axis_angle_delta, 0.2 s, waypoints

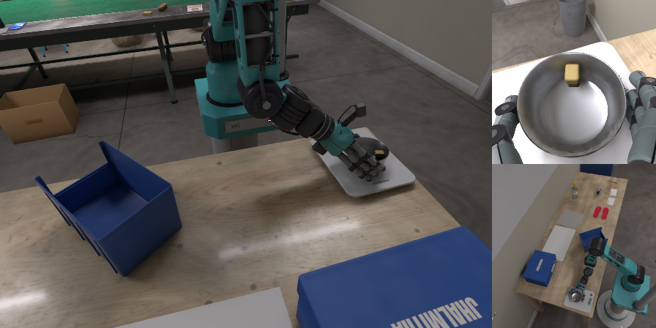R 409 244 907, 20 79 -58, 97 -24 0, 104, tips 0 -60 121, 19 59 123, 0 59 123, -19 59 123. Camera 869 -121 1360, -74 13 -66, 22 97 -5

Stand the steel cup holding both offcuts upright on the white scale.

position: 0.0 0.0 1.7; gripper: 10.5; thumb: 0.0 0.0 0.0; index: 0.0 0.0 0.0; middle: 0.0 0.0 0.0; ring: 0.0 0.0 0.0
